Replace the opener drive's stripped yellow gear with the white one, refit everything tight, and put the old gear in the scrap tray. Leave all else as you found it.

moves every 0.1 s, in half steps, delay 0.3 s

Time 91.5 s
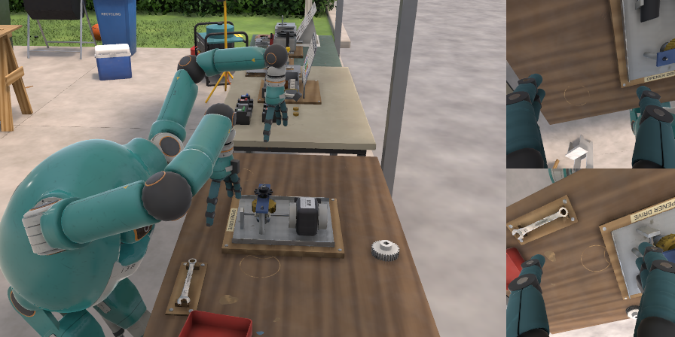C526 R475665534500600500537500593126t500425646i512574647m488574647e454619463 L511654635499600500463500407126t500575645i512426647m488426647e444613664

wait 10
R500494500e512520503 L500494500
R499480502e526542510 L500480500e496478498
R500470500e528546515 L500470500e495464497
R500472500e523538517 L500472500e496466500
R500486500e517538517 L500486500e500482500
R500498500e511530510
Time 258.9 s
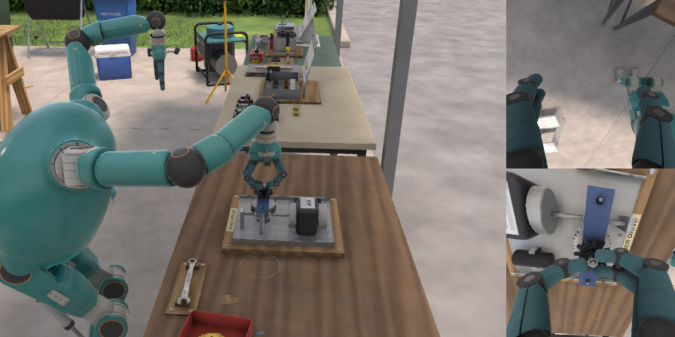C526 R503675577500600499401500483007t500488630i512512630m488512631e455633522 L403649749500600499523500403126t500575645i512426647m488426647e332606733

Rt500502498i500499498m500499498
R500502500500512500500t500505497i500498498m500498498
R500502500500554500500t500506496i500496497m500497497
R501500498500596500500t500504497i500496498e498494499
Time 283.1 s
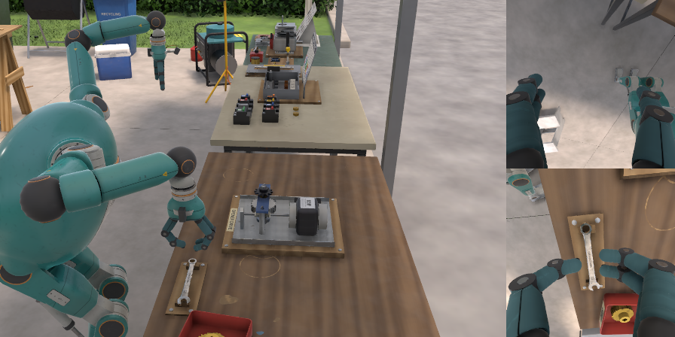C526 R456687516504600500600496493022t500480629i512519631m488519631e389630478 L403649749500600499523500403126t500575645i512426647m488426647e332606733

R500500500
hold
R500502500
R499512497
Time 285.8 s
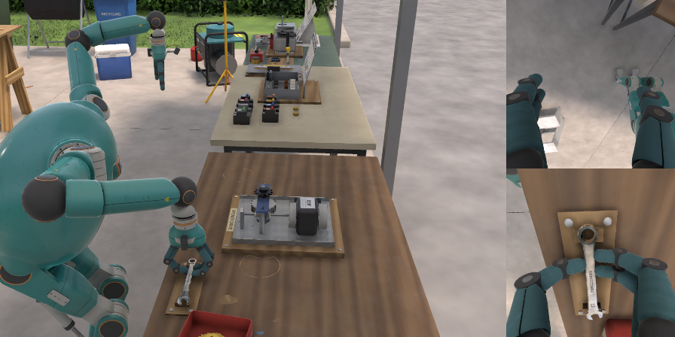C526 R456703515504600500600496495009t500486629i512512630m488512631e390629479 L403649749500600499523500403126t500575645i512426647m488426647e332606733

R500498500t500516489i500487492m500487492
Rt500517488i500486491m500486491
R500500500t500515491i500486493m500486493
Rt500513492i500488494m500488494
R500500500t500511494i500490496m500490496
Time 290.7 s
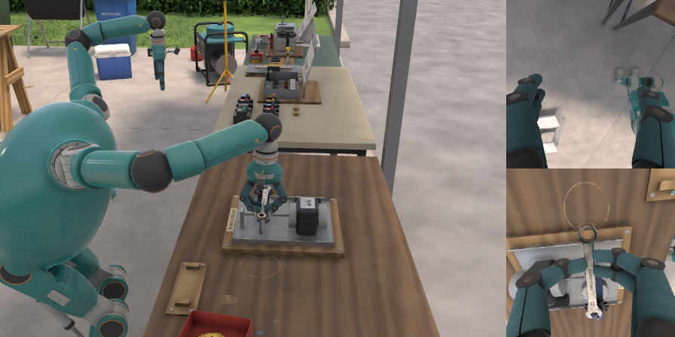C526 R500674543496600502401496510005t500487629i512510630m488510630e439626503 L403649749500600499523500403126t500575645i512426647m488426647e332606733

R497504505497500501500
R498502504497500501500
R496500505497502501500
R484500506498514499500
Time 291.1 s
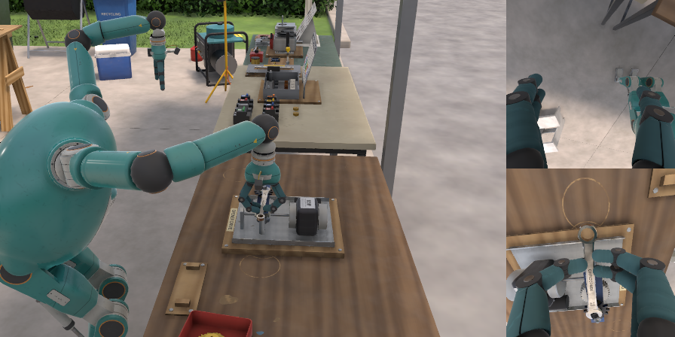C526 R500675545498600500401498511006t500487629i512510630m488510630e440626503 L403649749499600499523500403126t500575645i512426647m488426647e332606733

R470500508498526499500
R464498510500532500500
R464498512500534500500t500504497i500498499e482490487
R467500513500530500500
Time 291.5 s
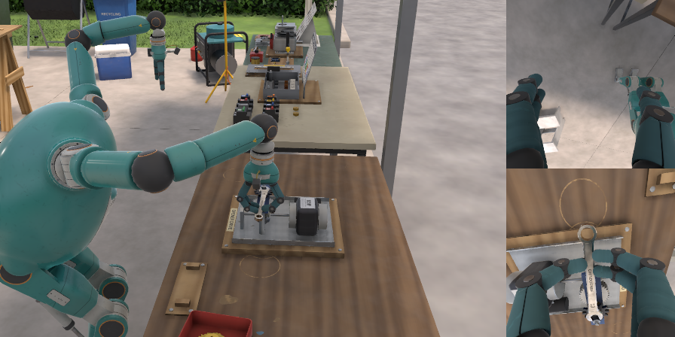C526 R498676546498600499401498516006t500487629i512510630m488510630e439626503 L404649749499600499523500403126t500575645i512426647m488426647e332606733

R474500514500526500500
R482500509499518502500
R489500506499512502500
R494500504
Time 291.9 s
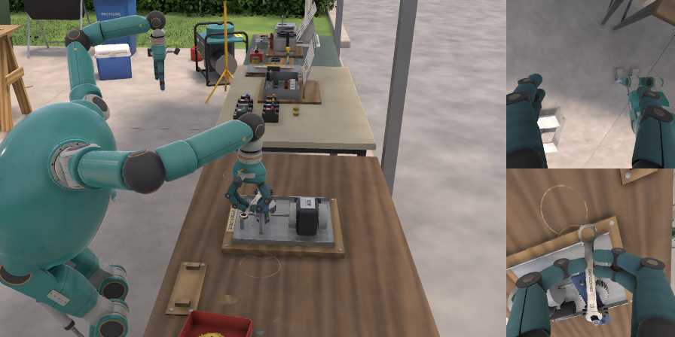C526 R491676548498600499408498538006t500487629i512510630m488510630e436625500 L403649749499600499523500403126t500575645i512426647m488426647e332606733

hold
hold
hold
hold
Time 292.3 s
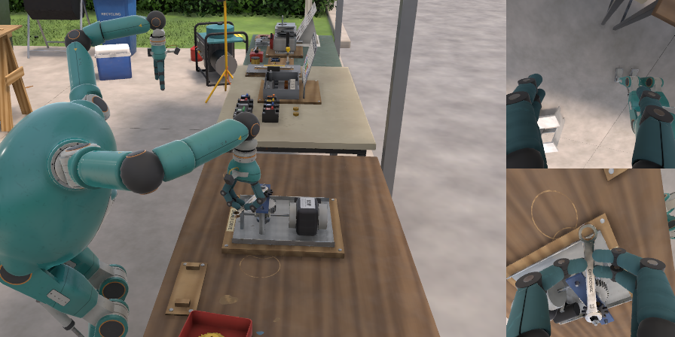C526 R488676549497600499412498547006t500487629i512510631m488510630e435624499 L403649749500600499523500403126t500575645i512426647m488426647e332606733

R501500503
R502500505
R503500508
R503500508
R503500508
R502500505
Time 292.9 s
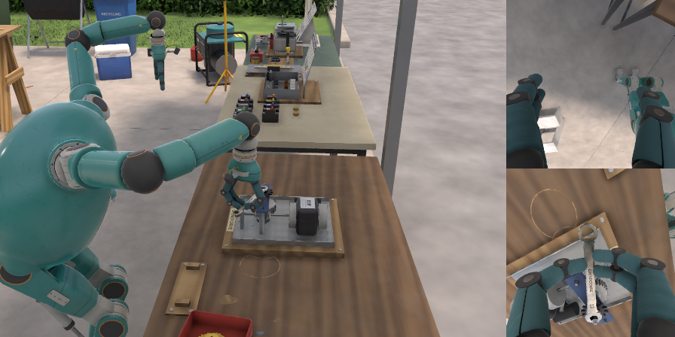C526 R488676550497600499412498547006t500487629i512510631m488510630e435624499 L403649749500600499523500403126t500575645i512426647m488426647e332606733

R502500505
R502500505
R502500505
hold
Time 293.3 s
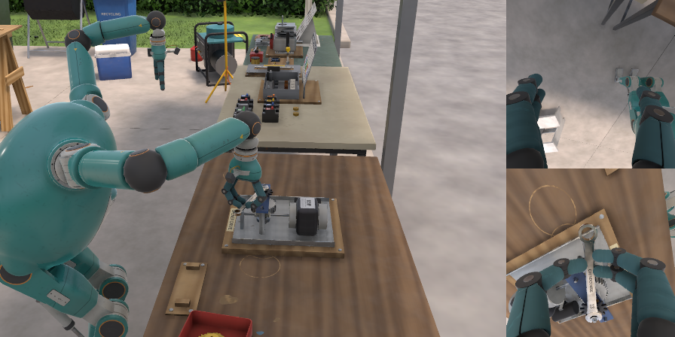C526 R489676551497600499412498547006t500487629i512510631m488510630e436624500 L403649749499600499523500403126t500575645i512426647m488426647e332606733

R500500500
hold
hold
hold
hold
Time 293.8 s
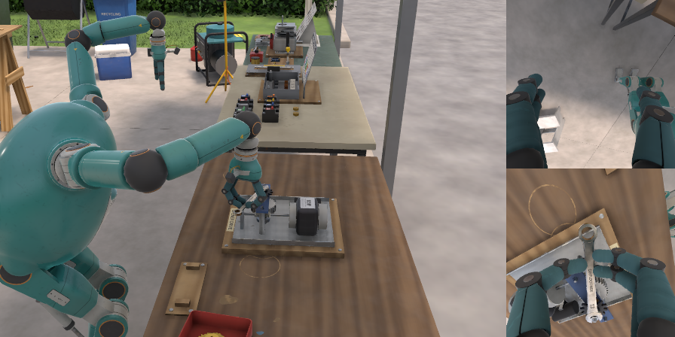C526 R489676552497600499412498547006t500487629i512510631m488510630e437624501 L403649749500600499523500403126t500575645i512426647m488426647e332606733

hold
R487498509500516500500t500506496i500496498m500497499
R472498518500530500500t500507495i500495497m500496498
R469500523500536500500t500508495
R471500524500534500500
R482500516500522500500
hold
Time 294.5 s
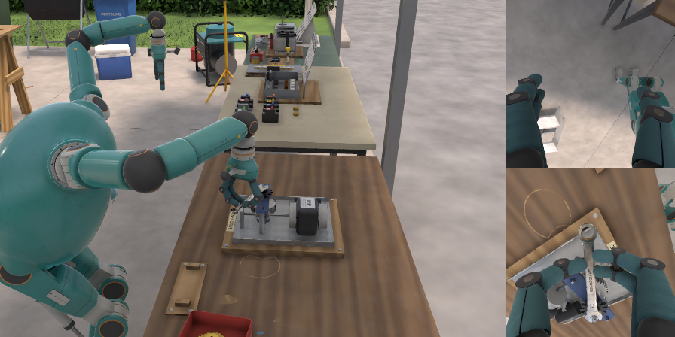C526 R486676553497600500418498557006t500487629i512510630m488510630e436624500 L404649749499600499523500403126t500575645i512426647m488426647e332606733

hold
hold
R488500512502514501500
R477500525501528503500
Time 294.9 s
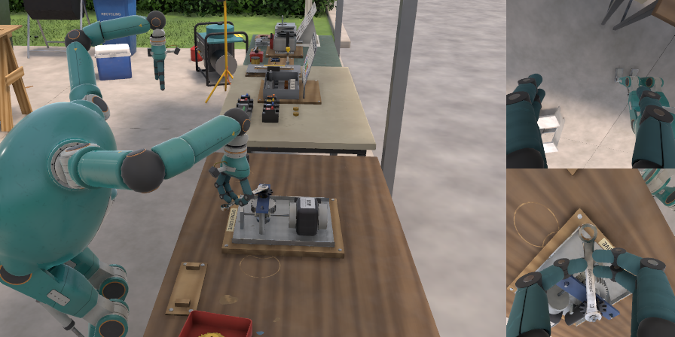C526 R482676556497600500428498570006t500487629i512510630m488510630e435624500 L404649749499600499523500403126t500575645i512426647m488426647e332606733

R477500531501534503500
R478500534502536501500
R479498535502536501500
R481498535502536501500
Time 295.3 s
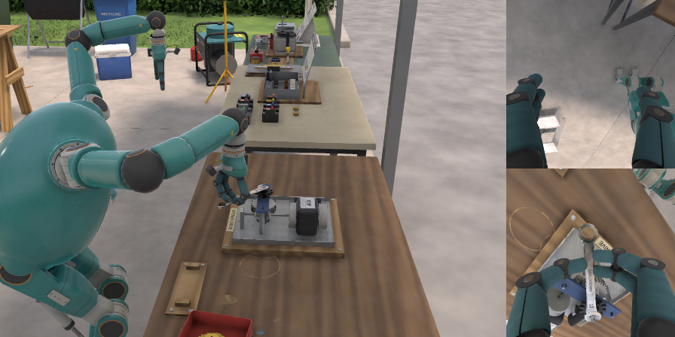C526 R480676559497600501436497577006t500487629i512510630m488510630e435624500 L404649749499600499523500403126t500575645i512426647m488426647e332606733

R483500536502536501500e507490512
R486500540502536501500
R488498541502536501500
R489498541504534502500
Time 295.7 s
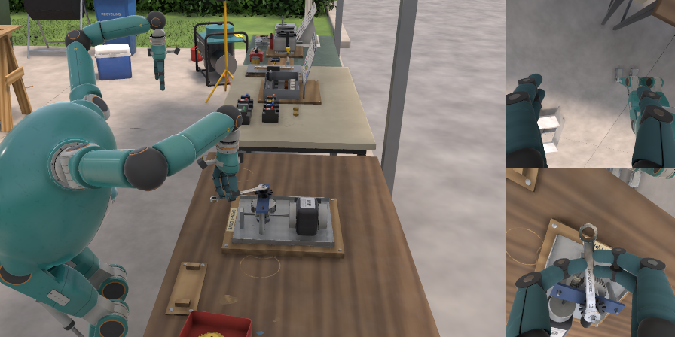C526 R476676566497600503459496591006t500487629i512510630m488510630e437623501 L404649749499600499523500403126t500575645i512426647m488426647e332606733

R493500543504534502500
R495500540502534501500
R495498529503522499500
hold
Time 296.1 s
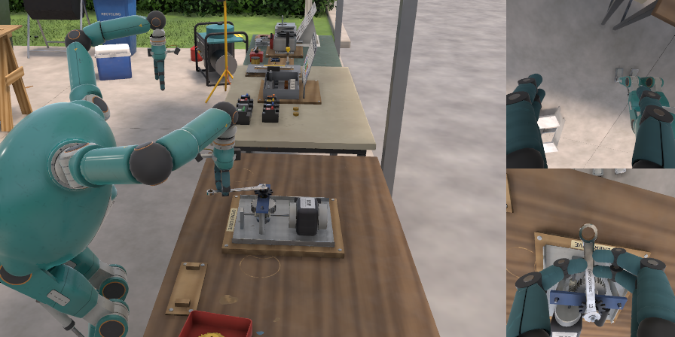C526 R474676573497600505485494599006t500487629i512510630m488510630e439622505 L404649749499600499523500403126t500575645i512426647m488426647e332606733

R497498507500500500500
hold
hold
R499500522502514501500t500506496i500496498m500497499
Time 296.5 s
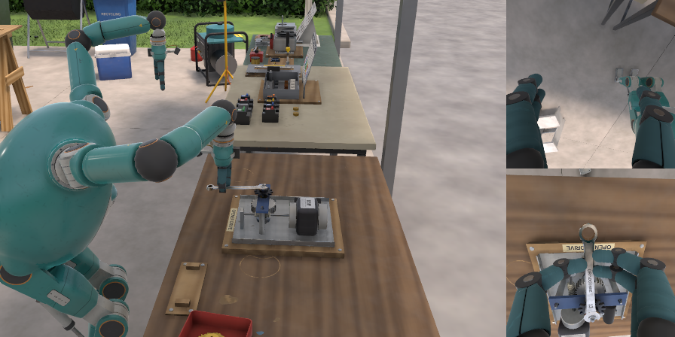C526 R473676578499600507502493600006t500487629i512510630m488510630e441621507 L404649749499600500523500403126t500575645i512426647m488426647e332606733

R501500536503528499500t500502499i500499500m500499500
R505498542503534499500t500501500
R506498543503534499500i500501500e516488527
R509500542503534499500m500501500e517488530
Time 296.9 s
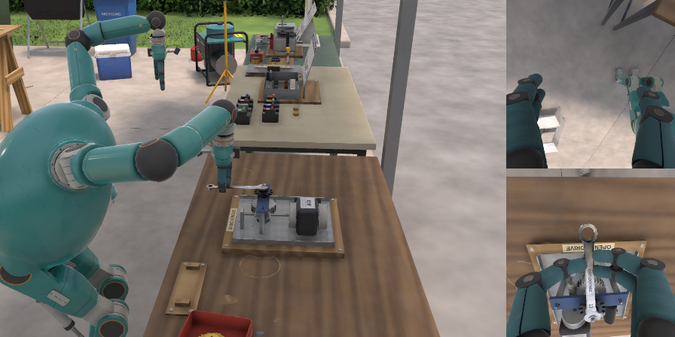C526 R473676579498600507506493600006t500487629i512510630m488509630e442621508 L404649749499600500523500403126t500575645i512426647m488426647e332606733

R511500543502534501500e520492533
R515502543502536501500e520494533
R518502542501536498500t500508497e517490534
R521502541501536498500t500509496
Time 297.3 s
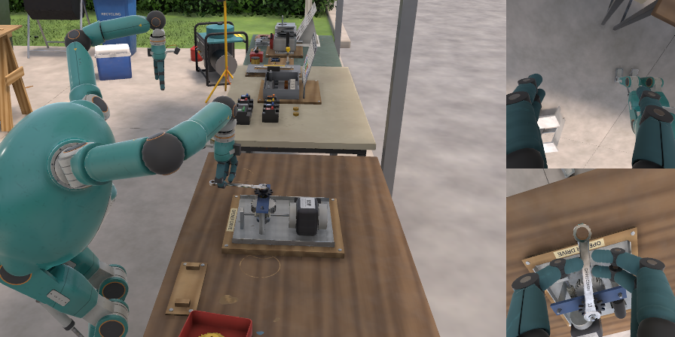C526 R475675586501600508531492595010t500482632i512510630m488509630e445619513 L403648749500600500523500403126t500575645i512426647m488426647e332606733

R525502541501536498500t500510495
R528502540501534498500t500512495
R528502535503532499500t500513494
R521502525503522499500t500514494
